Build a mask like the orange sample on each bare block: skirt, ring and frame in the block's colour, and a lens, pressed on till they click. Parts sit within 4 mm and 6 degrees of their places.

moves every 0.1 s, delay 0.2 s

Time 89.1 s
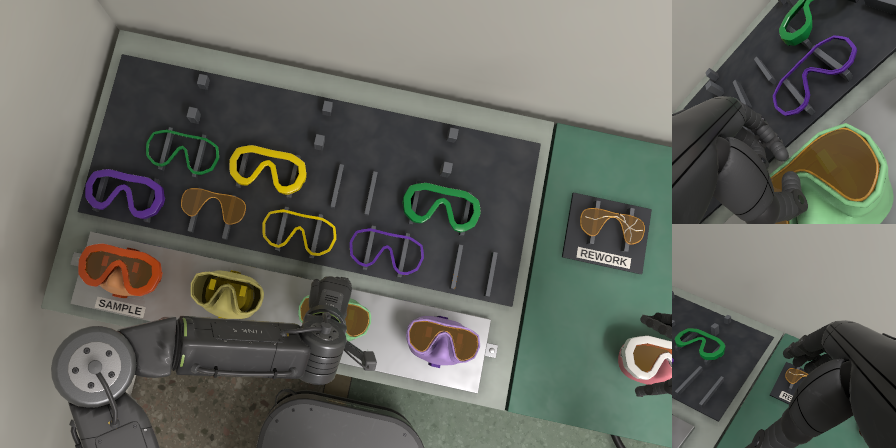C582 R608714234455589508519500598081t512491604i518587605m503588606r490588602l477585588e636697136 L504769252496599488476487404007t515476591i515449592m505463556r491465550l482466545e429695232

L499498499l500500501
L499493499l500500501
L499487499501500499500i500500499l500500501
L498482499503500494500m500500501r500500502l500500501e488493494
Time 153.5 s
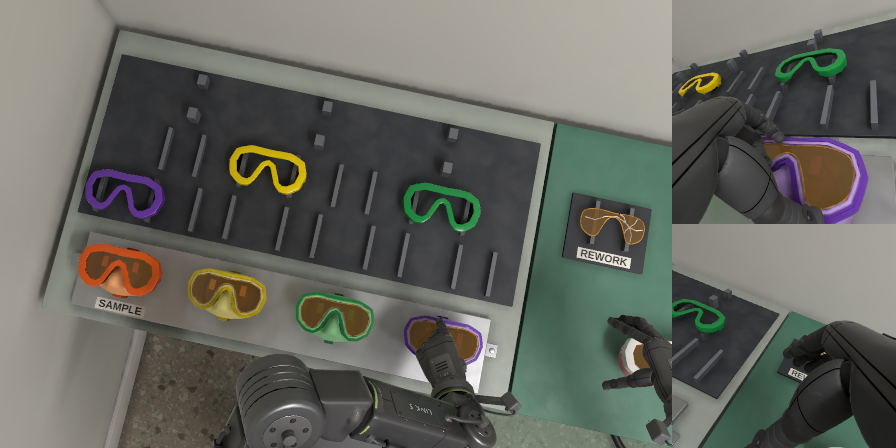C582 R608739233455589509519500598081t512491604i518587605m503588606r490588602l477585588e636723136 L552767235526595516542504409045t514499604i513421605m505463563r492466556l482467550e486692221

L496472522498507496500t497512497i498489496e471495509
L493470535500512494500t500506499i501495499
L490483546500515492500t502502500i502499500
L489498555500518491500t502499501
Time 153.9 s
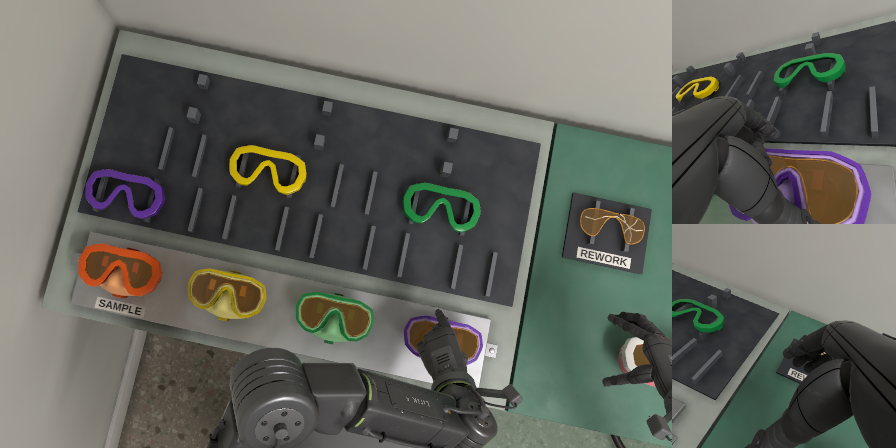C582 R608739234455589508519500598081t512491604i518587605m503588606r490588602l477585588e636723136 L552765238526596514540502409056t510507604i511414604m505463563r492466556l482467550e481691222

L489508560500519490500t502498501e455524520
L489513561501520490500e459527517
L489514560501520490500e464530515
L489513560501519490500e470532513
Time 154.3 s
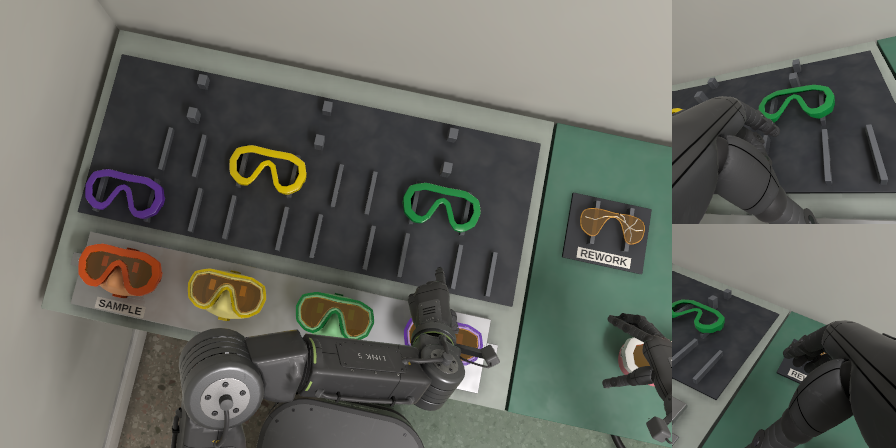C582 R608739234455589508519500598081t512491604i518587605m503588606r490588602l477585588e636723136 L549760256538592506520498402060t512510603i512412604m505463563r492466556l482467550e465696229

L489513561500519490500e477535512
L490514559500519490500e486534510
L491513555501518490500
L492511548502515491500
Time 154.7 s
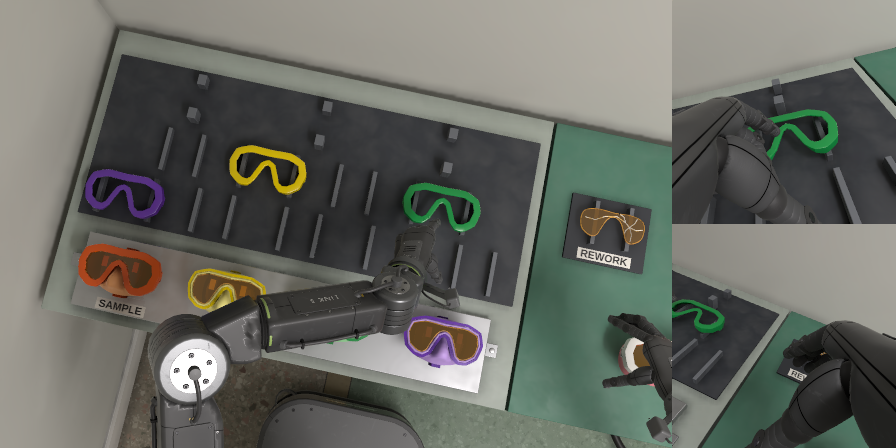C582 R608739234455589508519500598081t512491604i518587605m503588606r490588602l477585588e636723136 L547765277548587495496497400060t513510604i512412604m505463563r492466556l482467550e454706234

L493508539502511493500
L495506526501507495500
L497503513
L499501504500502498500
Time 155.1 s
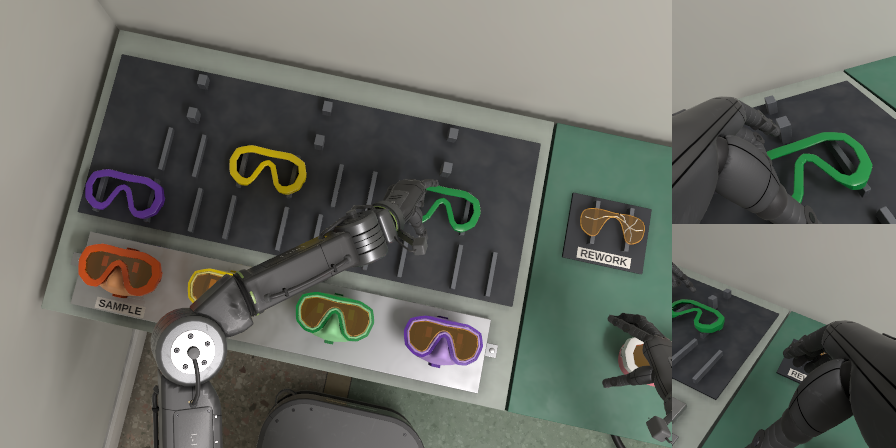C582 R608739234455589508519500598081t512491604i518587605m503588606r490588602l477585588e636723136 L544769294555582486476499403060t513510604i512412604m505463563r492466556l482467550e452718237

hold
hold
hold
hold
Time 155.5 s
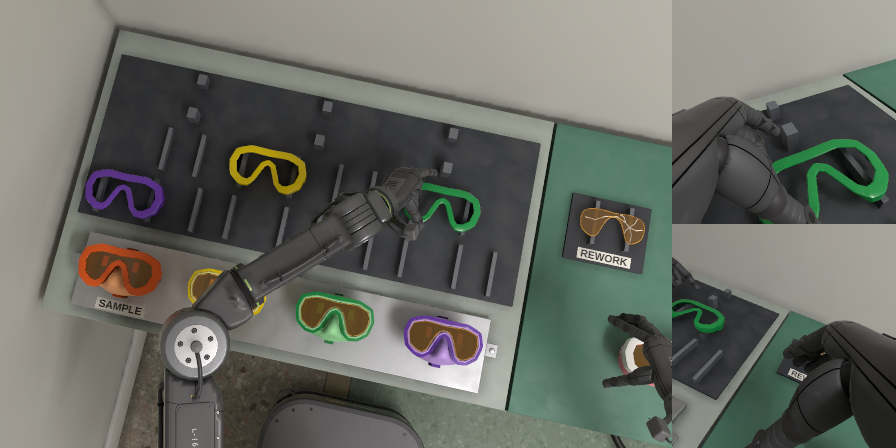C582 R608739234455589508519500598081t512491604i518587605m503588606r490588602l477585588e636723136 L544770298556581484473499404060t513510604i512412604m505463563r492466556l482467550e453723238

L498507498
L497514498501499500500
L497518498
L498517499
L499514499
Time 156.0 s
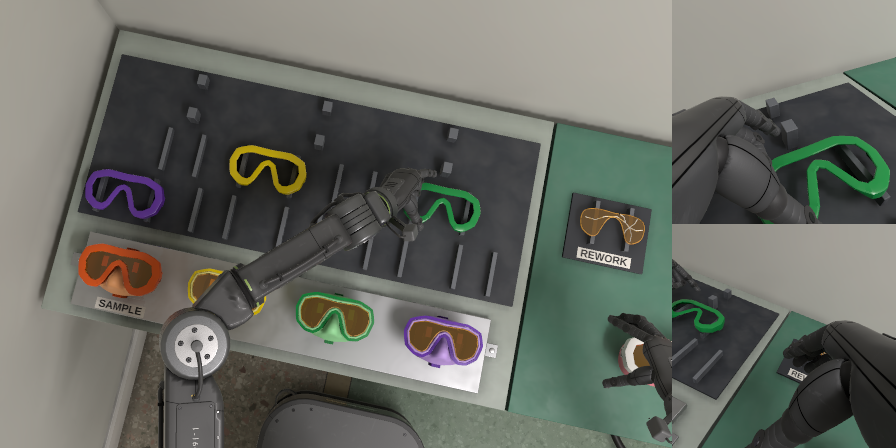C582 R608739234455589508519500598081t512491604i518587605m503588606r490588602l477585588e636723136 L544772298557581484473500404060t513510604i512412604m505463563r492466556l482467550e453724238

L499511499
L499508499
L499506499e503502500
Le503500500
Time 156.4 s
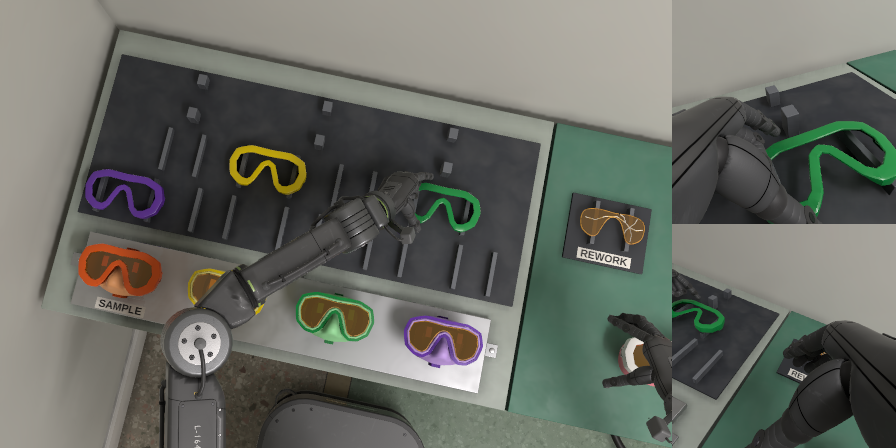C582 R608739234455589508519500598081t512491604i518587605m503588606r490588602l477585588e636723136 L543777298557581484473500404060t513510604i512412604m505463563r492466556l482467550e453726238

hold
hold
hold
hold
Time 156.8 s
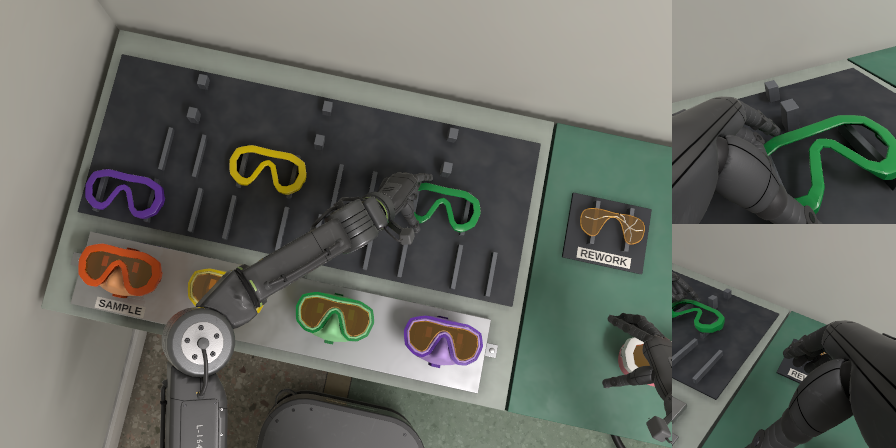C582 R608739234455589508519500598081t512491604i518587605m503588606r490588602l477585588e636723136 L543779298557581485473500404060t513510604i512412604m505463563r492466556l482467550e453727238

hold
hold
hold
L499499498
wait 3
Lt500495501i500511502
Lt500489501i500515502
Lt500489501i500508501
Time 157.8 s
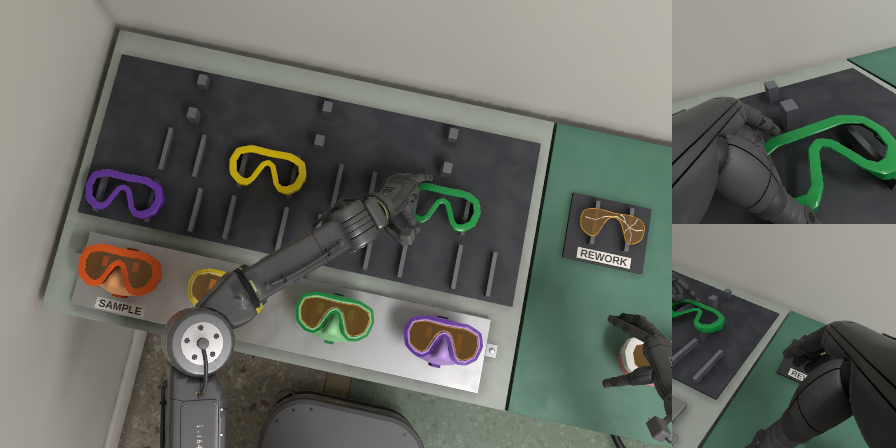C582 R608739234455589508519500598081t512491604i518587605m503588606r490588602l477585588e636723136 L543779298557581485474500404060t513510604i512412604m505463563r492466556l482467550e453726238

Lt500490500i500504500
Lt500498501i501504501r500500499
Lt500495501i501512501m500500497r500500498l500500498
Lt500490502i501517501r500500497
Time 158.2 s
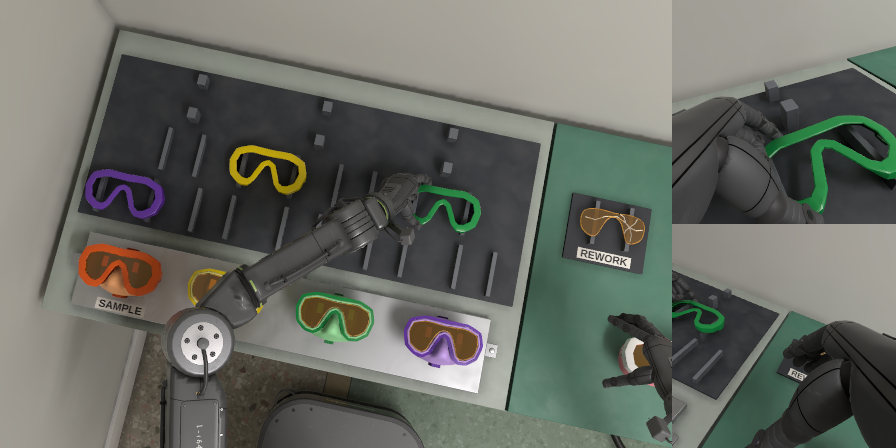C582 R608739234455589508519500598081t512491604i518587605m503588606r490588602l477585588e636723136 L543779298557581485474500404047t513501604i512420605m505463563r492466556l482467550e453726238

Lt500487502i500514501l501500498
L499497499t500485501i500513500m500500497r500500498l501500498
L499494499t501485501r500500498
L497489497i501514500m500500497r500500498l500500498
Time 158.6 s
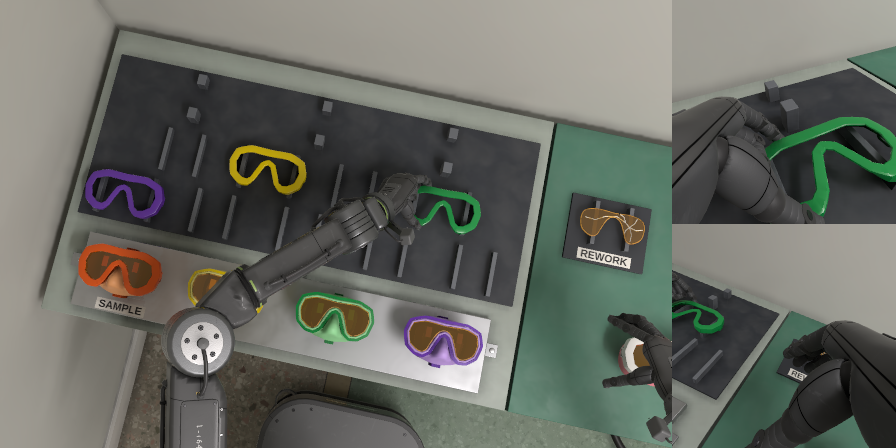C582 R608739234455589508519500598081t512491604i518587605m503588606r490588602l477585588e636723136 L543779298557581485474500404047t513503605i513423606m505463560r492466553l482467548e453726238

L494484494t501487501m500500497r500500498l500500498
L486479486
L475477476t500487501m500500498r500500498l500500498
L465477465m500500498r500500498e456472489
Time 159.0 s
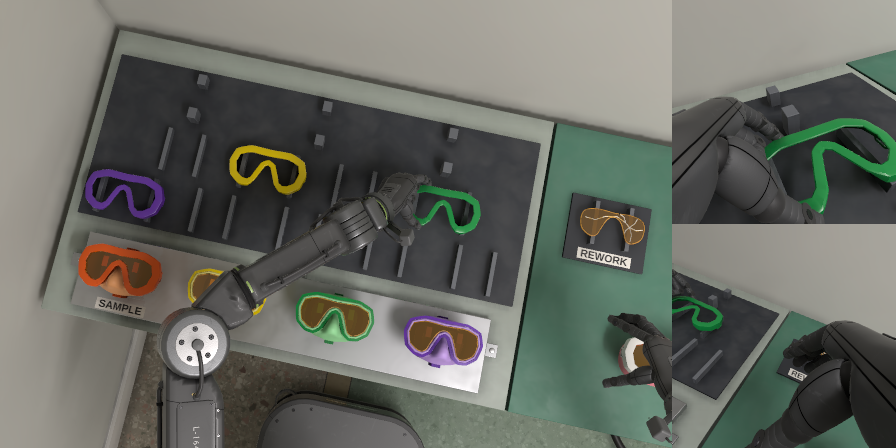C582 R608739234455589508519500598081t512491604i518587605m503588606r490588602l477585588e636723136 L542776297557581485474500404046t513501605i513423606m505463556r492466551l482467546e452724238

R498499499 L459478459499501500500e449473484
L456480456
L455482455m500499499r500499499l500499499
L455483454
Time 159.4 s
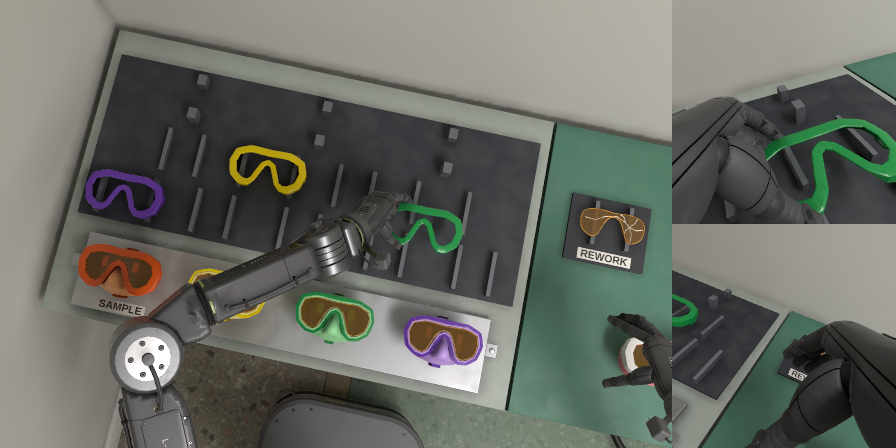C582 R608739234455589508519500598081t512491604i518587605m503588606r490588602l477585588e636723136 L531768286557581485474500404046t513501605i513423606m505463554r492466549l482467544e438715234

L455484454e448493470
L455484454499501501500
L455486454r499499499l500499499
L457489456
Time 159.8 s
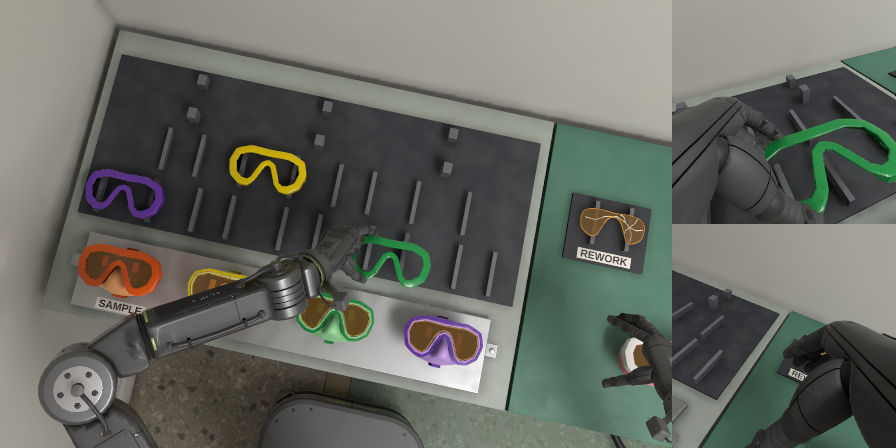C582 R608739234455589508519500598081t512491604i518587605m503588606r490588602l477585588e636723136 L515762270557581485474500404047t513501605i513423606m505462553r492465548l482466543e419711225

L460494459
L465499464
L472501471
L481502480
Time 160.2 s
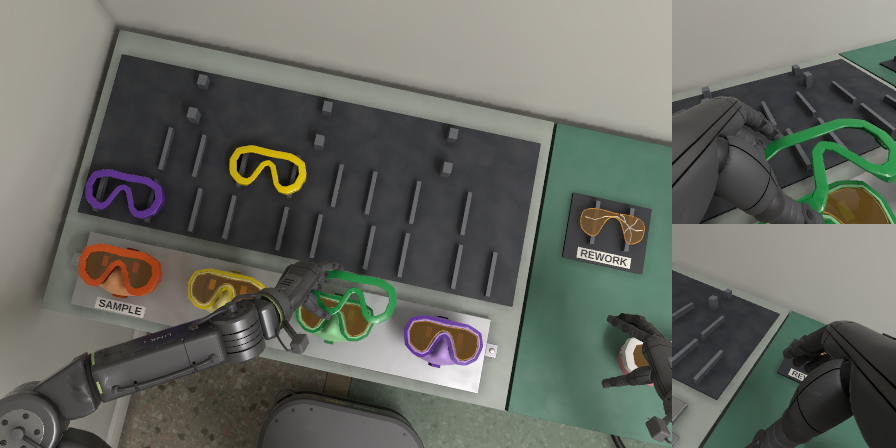C582 R608739234455589508519500598081t512491604i518587605m503588606r490588602l477585588e636723136 L502758257556581485473500404047t513501605i513423606m505462553r491465547l482465543e402713212

L490501489
hold
hold
hold
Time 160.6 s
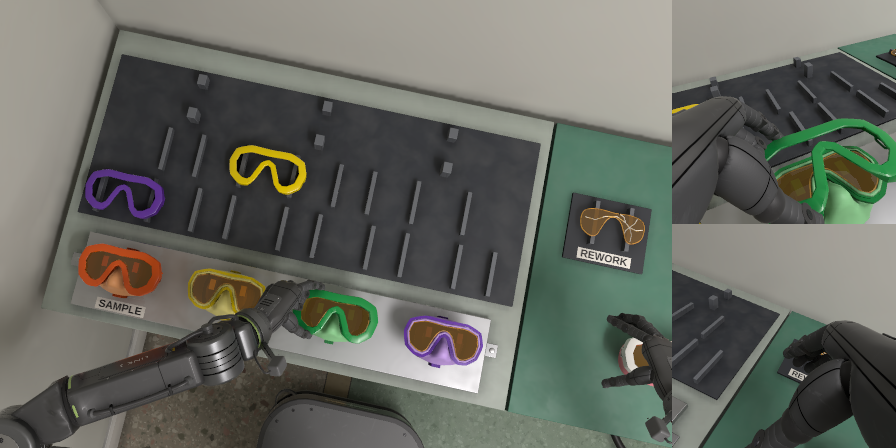C582 R608739234455589508519500598081t512491604i518587605m503588606r490588602l477585588e636723136 L494759250556581484473500404047t513501605i513423606m505462553r491465547l482465543e394717204

hold
L498508499500501497500
L498516500501502495500e496507497
L498522500501502495500
L499521500
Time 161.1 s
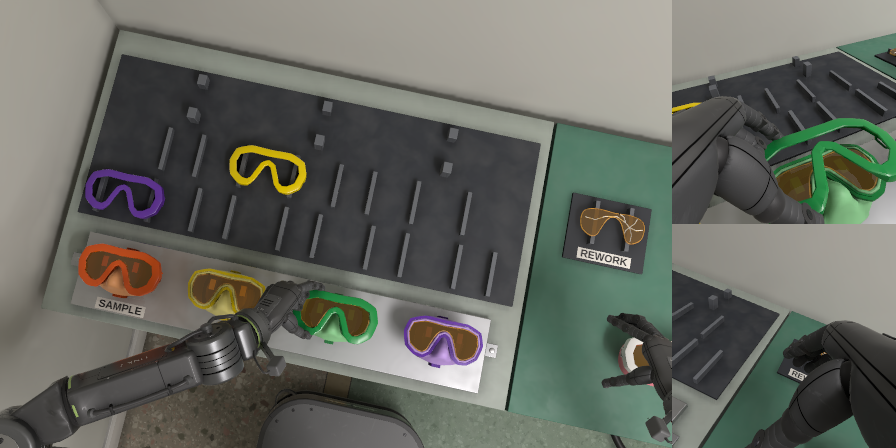C582 R608739234455589508519500598081t512491604i518587605m503588606r490588602l477585588e636723136 L494760249557580483472500404047t513501605i513423606m505462553r491465547l482465543e394718204

L499517499
L499513499
L499509499
L499506499
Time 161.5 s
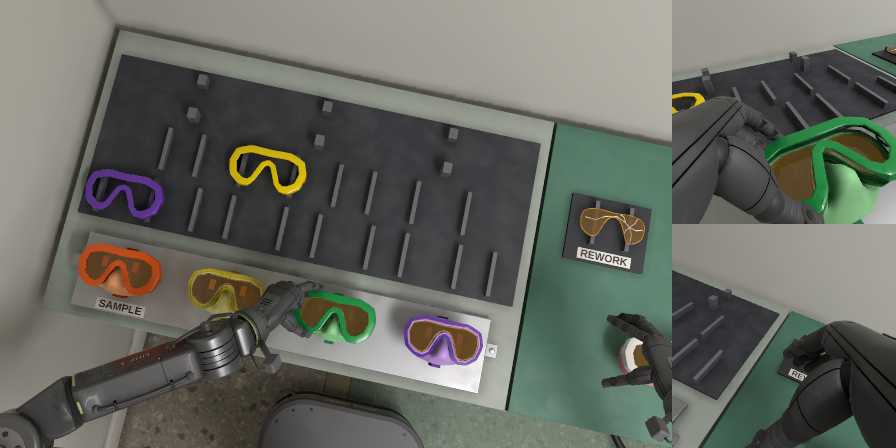C582 R608739234455589508519500598081t512491604i518587605m503588606r490588602l477585588e636723136 L494767250560578483471501404047t513501605i513423606m505462553r491465547l482465543e393721204

L500504499
hold
hold
hold
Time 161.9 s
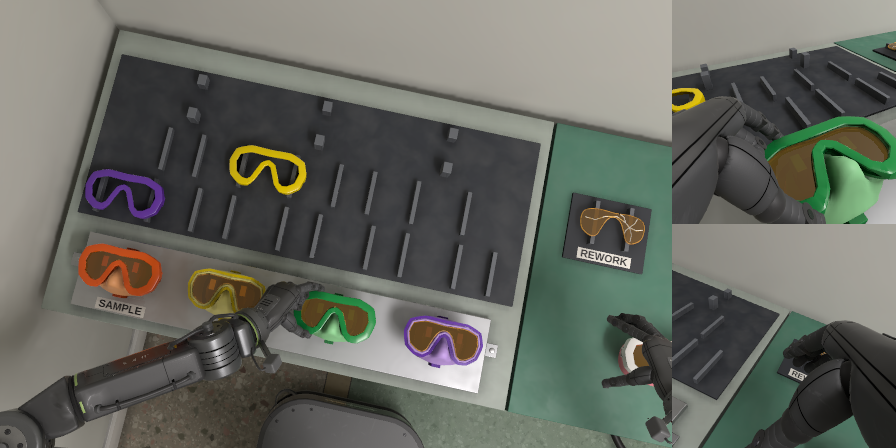C582 R608739234455589508519500598081t512491604i518587605m503588606r490588602l477585588e636723136 L494769250560579483471501404047t514502605i513423606m505462553r491465547l482465543e393722204

Lt499490501i500511500r500499500
Lt500497500i500504500r500499500
Lt500501500i500499500r500501500
Lt500501500i500499500r500501500
Lt500501500i500498500
Lt500502500i500498500
Lt499505499i500493499m500500501r500500501l500500501
Lm500501504r500501503
Lt499502500m500502506l501502504
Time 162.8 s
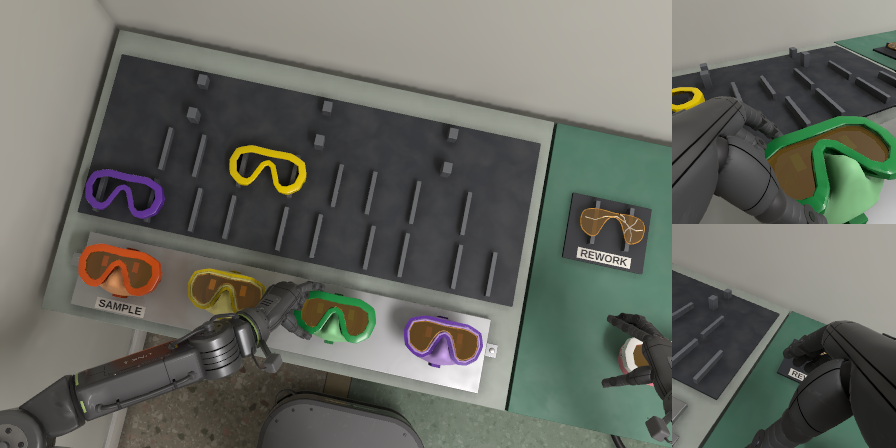C582 R608739234455589508519500598081t512491604i518587605m503588606r490588602l477585588e636723136 L494770250559579483471501404051t514504604i513420605m505462553r491465547l482465543e393722204

Li500498500m500501506r500501506l501503504
Lt499500500m500500505l501502505
Lm500500504
Lr500500502l500500502
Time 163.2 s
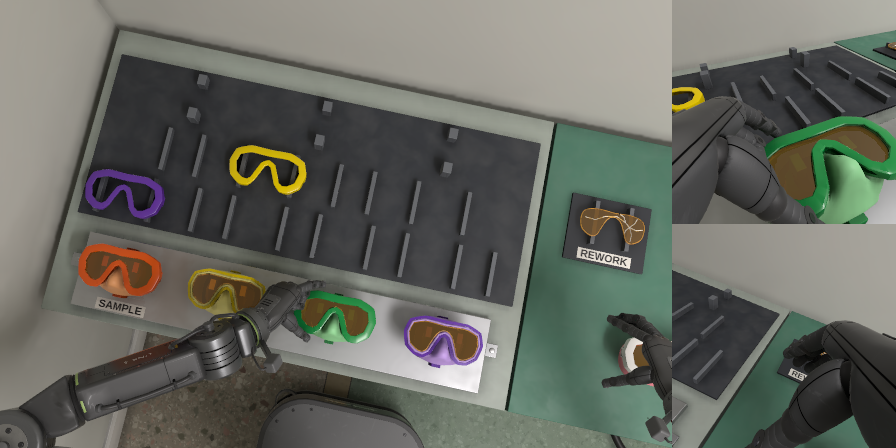C582 R608739234455589508519500598081t512491604i518587605m503588606r490588602l477585588e636723136 L494769250559579483471501404058t513509604i513413604m505464558r492466551l482467546e393722204

Ll500500501
L499498499r500500501l500500501
L499492499
L500485499
L502479499501504501500
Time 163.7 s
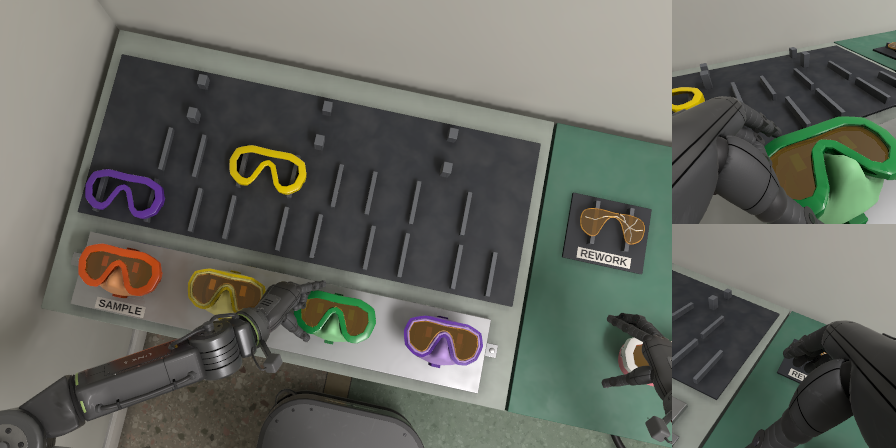C582 R608739234455589508519500598081t512491604i518587605m503588606r490588602l477585588e636723136 L494769250559579483471501404058t513509604i513413605m505464562r492467555l482468549e393722204

L504477499501510501500
L506481499502516502500
L508488498502519502500e508490509
L509494498502521502500e510492512
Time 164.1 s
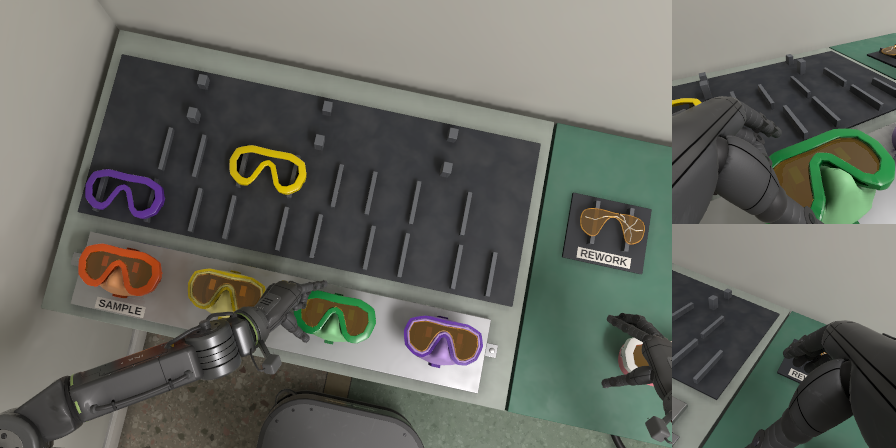C582 R608739234455589508519500598081t512491604i518587605m503588606r490588602l477585588e636723136 L495763249558579481467502406058t513509604i513413605m505464562r492466555l482467550e394720204

L509496498502522502500e513495515
L509497497503522502500
L509497497503521502500
L506498497502515501500
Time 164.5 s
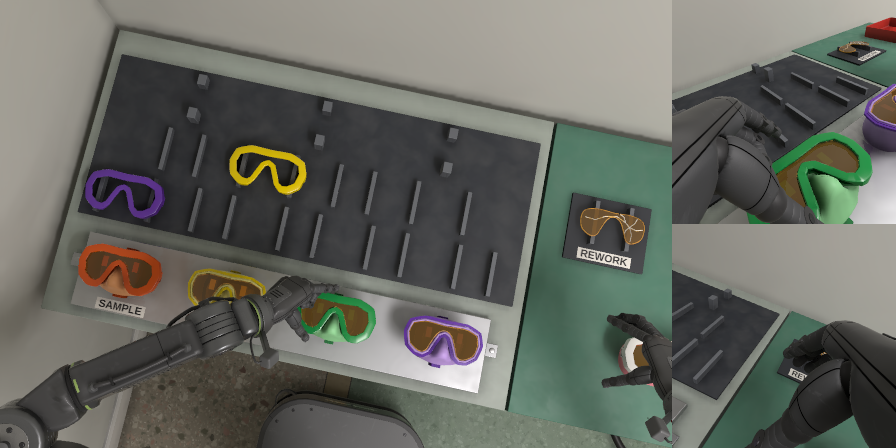C582 R608739234455589508519500598081t512491604i518587605m503588606r490588602l477585588e636723136 L497760249550581470445502417058t513509604i513413605m505464562r492466555l482467550e397717207

hold
hold
hold
hold
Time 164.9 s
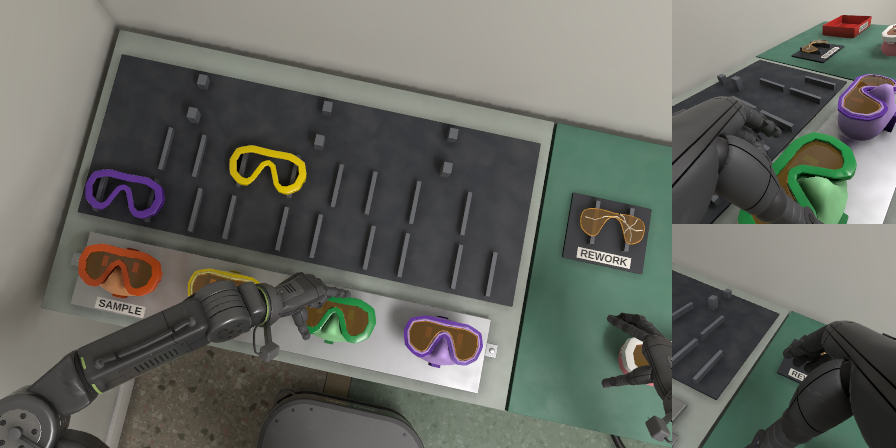C582 R608739234455589508519500598081t512491604i518587605m503588606r490588602l477585588e636723136 L500760248542583463430503429058t513509604i513413605m505464562r492466555l482467550e400717211

Lt500495501i500503501
Lt500492501i500508501
Li500511501
Li500504500
Lt500497500i500502500
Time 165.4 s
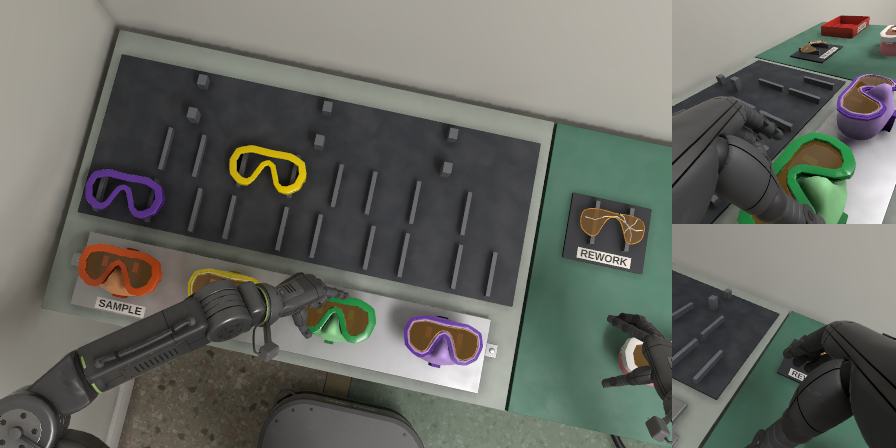C582 R608739234455589508519500598081t512491604i518587605m503588606r490588602l477585588e636723136 L499760248542583462430503429052t513505605i513417606m505464562r492466555l482467550e400717211

Lt500497500i500502500
Lt500498500i500501500
Lt500489500i500511500m500500499r500500499
Lt500499500i500500499m500499500r500500501
Lt500491500i500508500m500500499r500499500
Lt500503500i500495500m500500501r500500501
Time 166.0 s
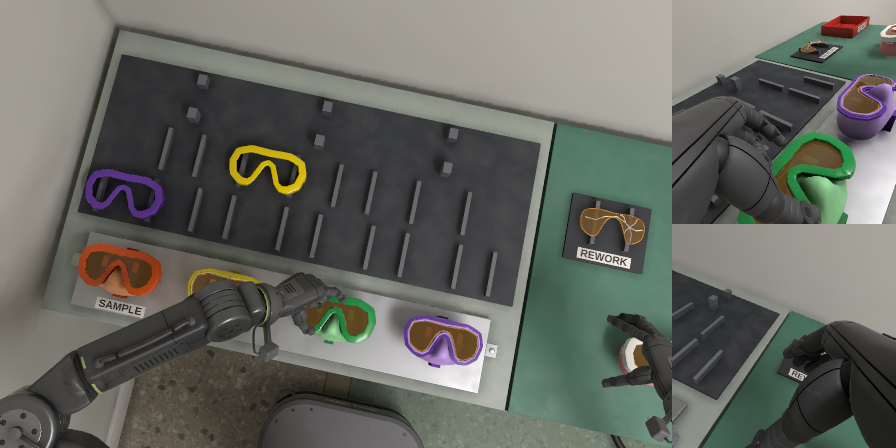C582 R608739234455589508519500598081t512491604i518587605m503588606r490588602l477585588e636723136 L499760248542583463430503429036t513494605i513428606m505464562r492466555l482467550e400717211

L499505499i500497500
L499511499
L499514499
L499513499
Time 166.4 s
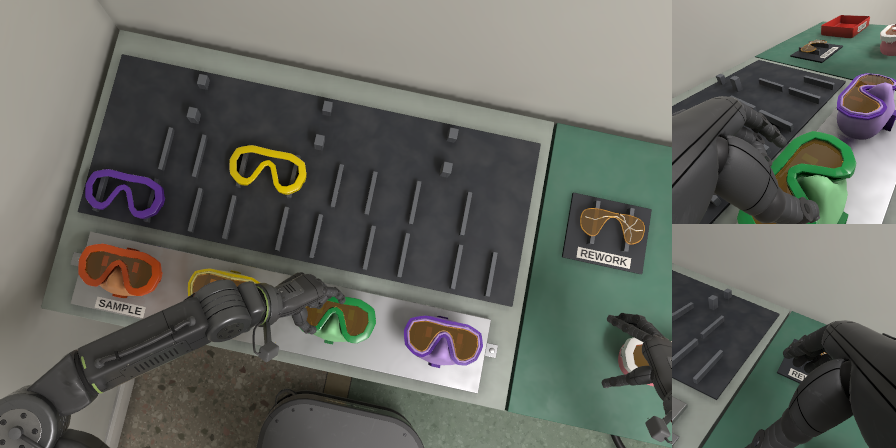C582 R608739234455589508519500598081t512491604i518587605m503588606r490588602l477585588e636723136 L499760248542583463430503429037t513494605i513426606m505464562r492466556l482467550e400717211

L500512499
L500511499
L500510500
L499512499i500502500
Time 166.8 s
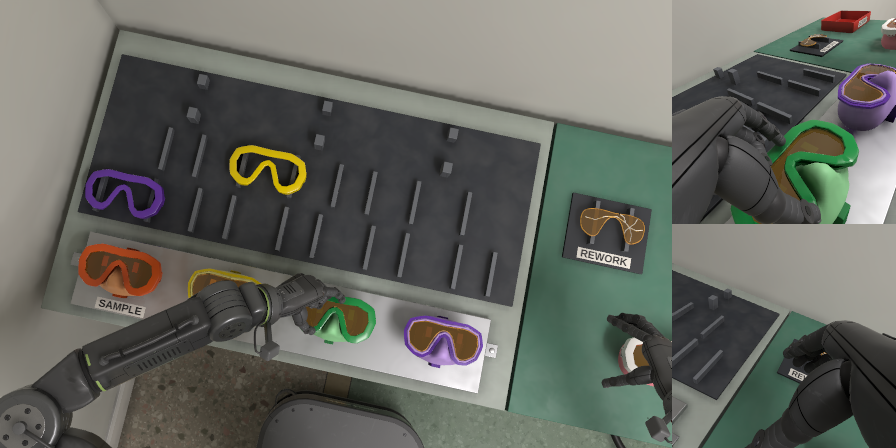C582 R608739234455589508519500598081t512491604i518587605m503588606r490588602l477585588e636723136 L499765248542583462430503429040t513496605i513425606m505464563r492466556l482467550e400719212

L500513499t498491500i499510500m500500498r500500498l500500499
L500514499t498483499i499518499m500500497l501500498
L500514498i499518499r500500497
Lt497485499i498515499m500500497l501500498
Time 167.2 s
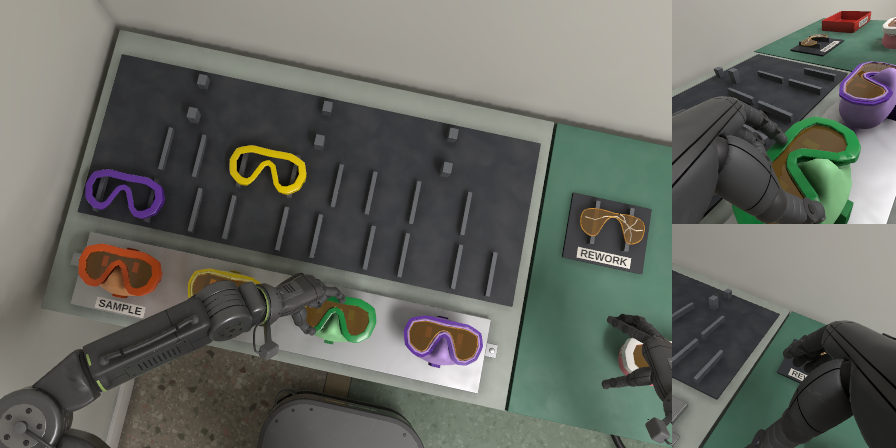C582 R608739233455589508519500598081t512491604i518587605m503588606r490588602l477585588e636723136 L499767248543583463430505429040t516497605i515425605m505463562r492466555l482467549e400720212

L501512498t496489500i498512500m500500497r500500498l501500498
Lt495493500i497509500r500500498
Lt495496500i497507500m500500497r500500498l500500498
L502510498t495497500i497505500
L502500498498501503500t495501501i497501501m500501500l500499500e504494503
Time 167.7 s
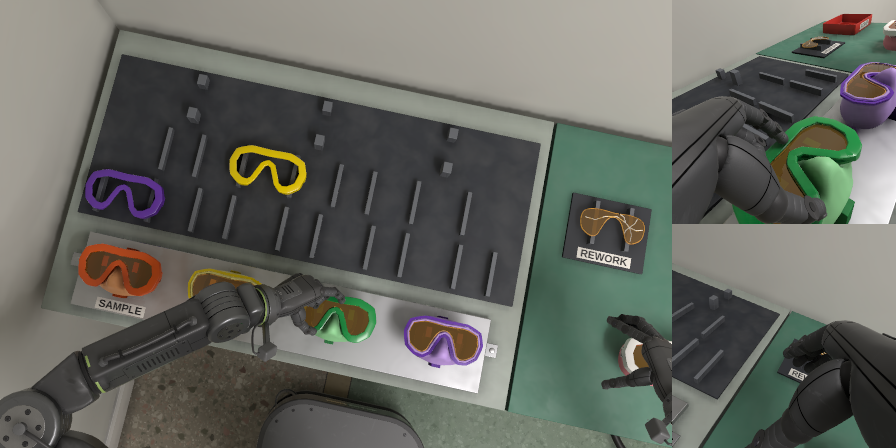C582 R607739233455589508519500598081t512491604i518587605m503588606r490588602l477585588e636723136 L499767248544583464430506429039t518496605i516425605m505463557r492467551l483467546e399721212

L500490500t495508501i497493501m500500504r500500502l500500503
L494480510498498502500t495513499i498487499m500500505
L487474524499495501500t497513498i498487498m500499505l500501502
L478481537499491500500t499507498r500500502l500500502
L473493547499489500500e501501502
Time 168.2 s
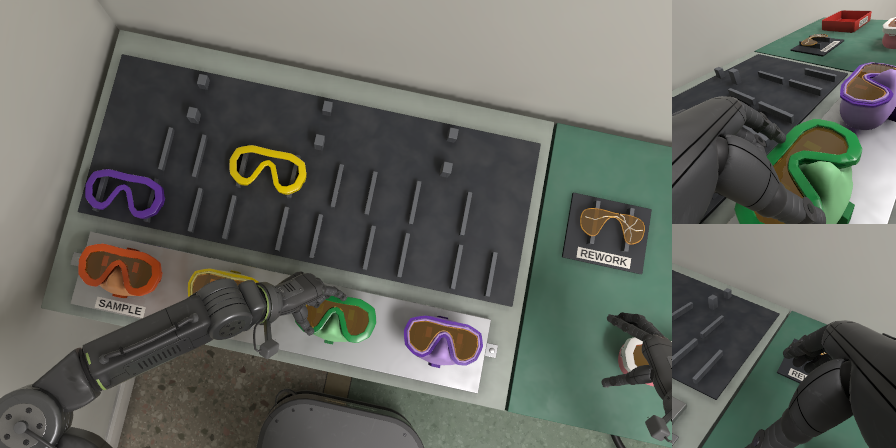C582 R608739234455589508519500598081t512491604i518587605m503588606r490588602l477585588e636723136 L499765249542583463430503429049t514503605i514419606m505464559r492467552l482467548e400719212

L470504553499488500500e504502505
L469506556499488500500r500500501e507502508
L469507555499488500500
L469506555499487500500
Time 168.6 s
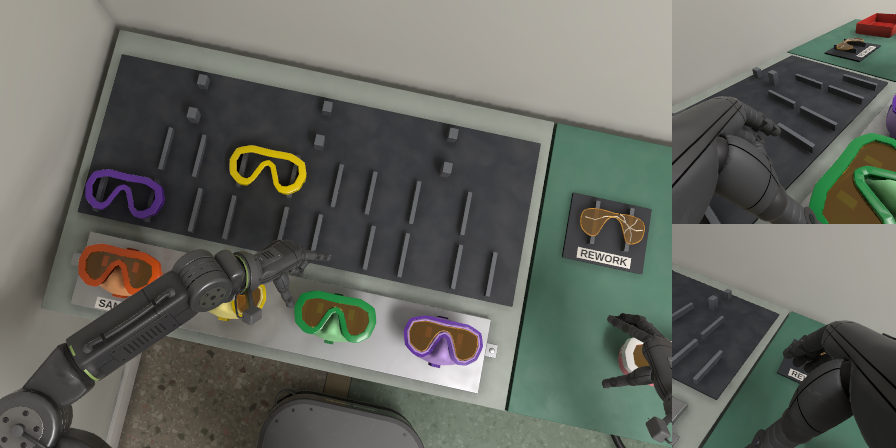C582 R608739234455589508519500598081t512491604i518587605m503588606r490588602l477585588e636723136 L491760265546582467439502421060t513510603i513411604m505463562r492467554l482467550e400719212

L469507555500487500500
L469508555500487500500
L469510555500487500500
L470511554500487500500e522509520
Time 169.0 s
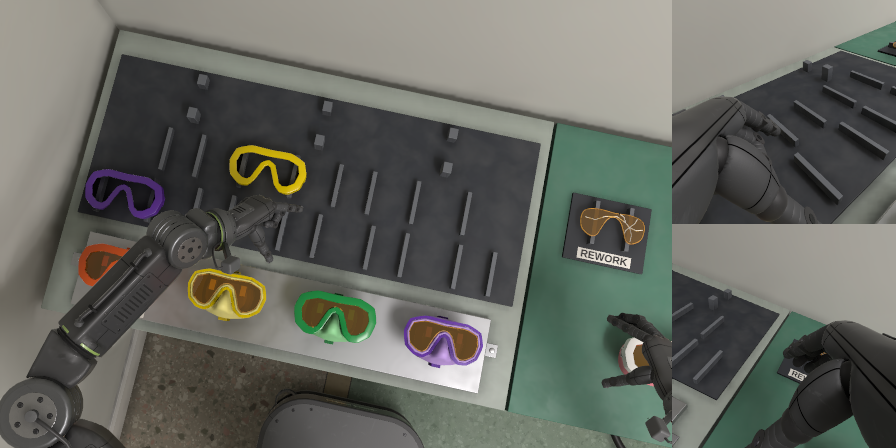C582 R608739234455589508519500598081t512491604i518587605m503588606r490588602l477585588e636723136 L480763284551581472451501413060t513510603i513411604m505463562r492467555l482467550e403721216

L472512551500488500500e525508520
L475512545500489500500
L480510537500491500500
L485508528500493500500
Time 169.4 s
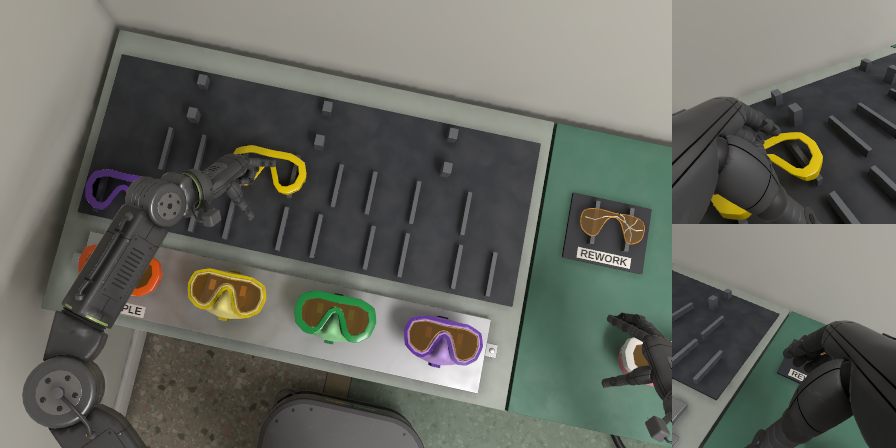C582 R608739234455589508519500598081t512491604i518587605m503588606r490588602l477585588e636723136 L471766302554581478463500407060t513510603i513411604m505463562r492467555l482467550e410724222

L491505516
hold
hold
hold
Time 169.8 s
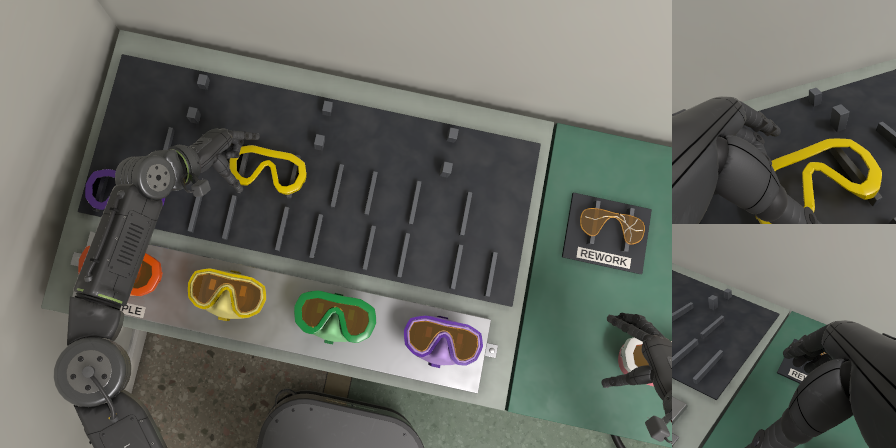C582 R608739234455589508519500598081t512491604i518587605m503588606r490588602l477585588e636723136 L465769314557581483472499404060t513510603i513411604m505463562r492467555l482467550e418728228

hold
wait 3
L500499500
hold
hold
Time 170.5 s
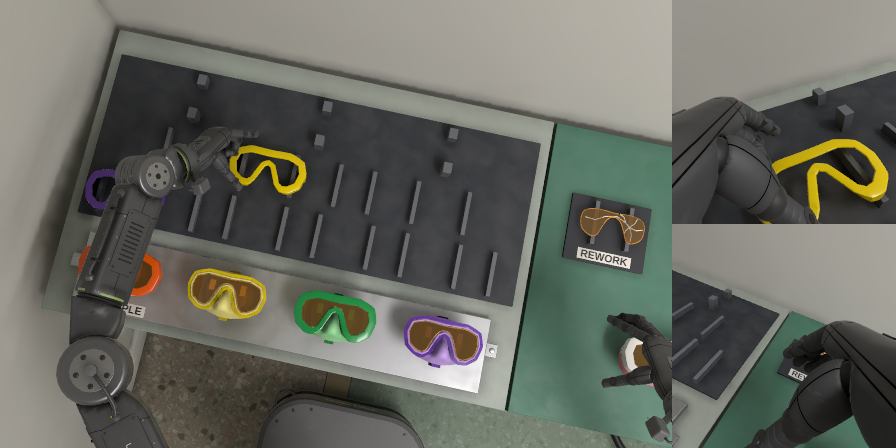C582 R608739234455589508519500598081t512491604i518587605m503588606r490588602l477585588e636723136 L464770315557581483473499404060t513510603i513411604m505463562r492467555l482467550e418728228

hold
L499507498500499500500
L499514497
L499519497
L499518498
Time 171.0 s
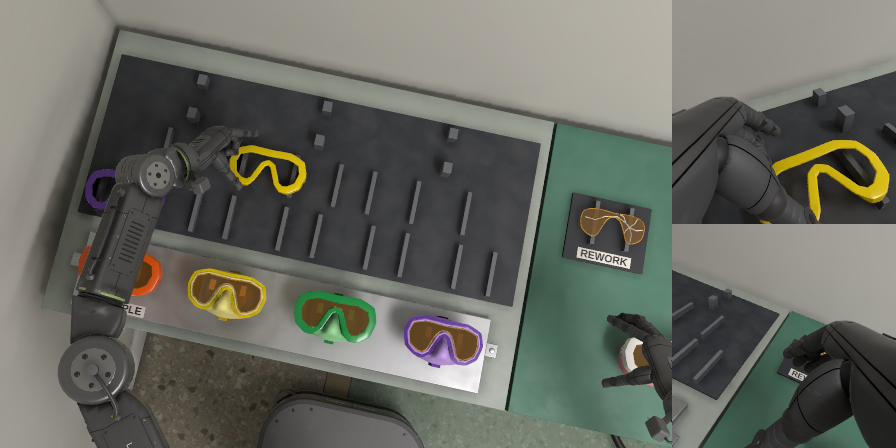C582 R608739234455589508519500598081t512491604i518587605m503588606r490588602l477585588e636723136 L464770316557581484473499404060t513510603i513411604m505463562r492467555l482467550e418728228

L499515499
L500512499
L500508499
L500506499
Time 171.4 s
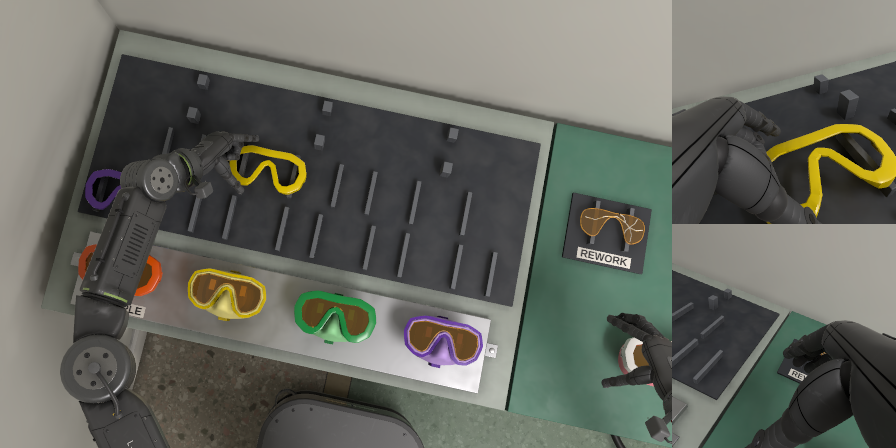C582 R608739234455589508519500598081t512491604i518587605m503588606r490588602l477585588e636723136 L464777315557581484474499404060t513510603i513411604m505463562r492467555l482467550e418731228

L500503499
hold
hold
hold
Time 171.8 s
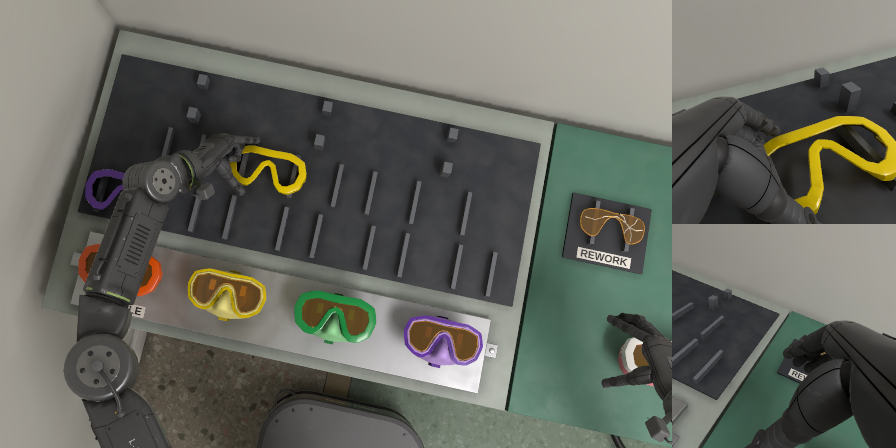C582 R608739234455589508519500598081t512491604i518587605m503588606r490588602l477585588e636723136 L464779315557581484473499404060t513510603i513411604m505463562r492467555l482467550e419733228

Lt500495501i500505501
Lt500490501i500510501
Lt500487501i500512501
Lt500497501i500503501
Lt500494501i500507501m500500499r500499499l500500499
Lt500489501i500513501m500500497r500500498l500500498
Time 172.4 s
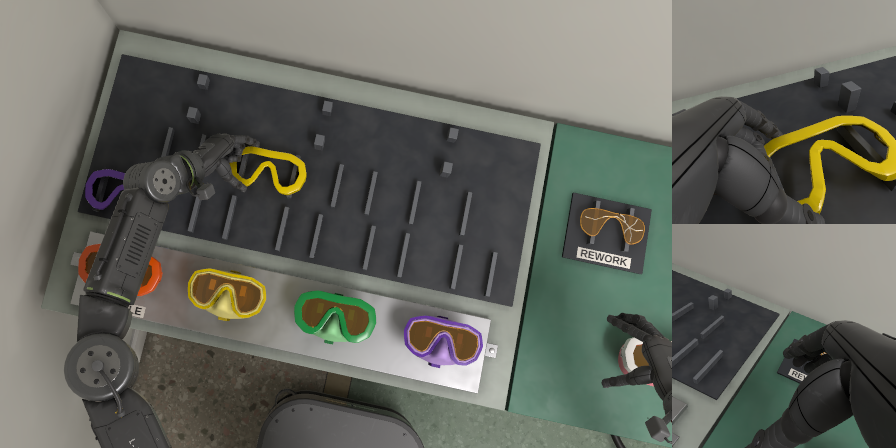C582 R608739234455589508519500598081t512491604i518587605m503588606r490588602l477585588e636723136 L464779315557581484473499404048t513502605i513420605m505463562r492467555l482467550e419733228

Lt500486501i500515501r500500497l501500498
Lt500486501i501513501m500500497l501500498
L499498499i501513501m500500497r500500498l501499498
L499495498r500500498l500500498
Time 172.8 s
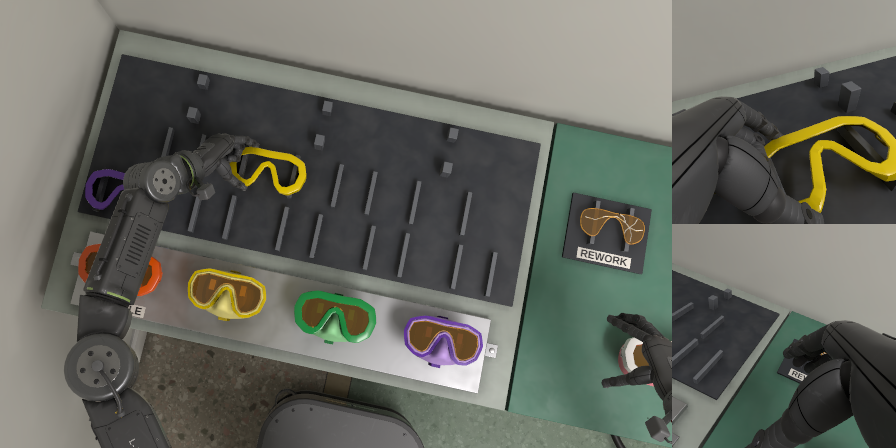C582 R608739234455589508519500598081t512491604i518587605m503588606r490588602l477585588e636723136 L464779315557581484474499404046t513501605i512422606m505463560r492466554l482467548e419733228

L499489496m500500497r500500498l500500498
L498483492
L495478482m500500498r500500498l500500498
L490476467m500500498
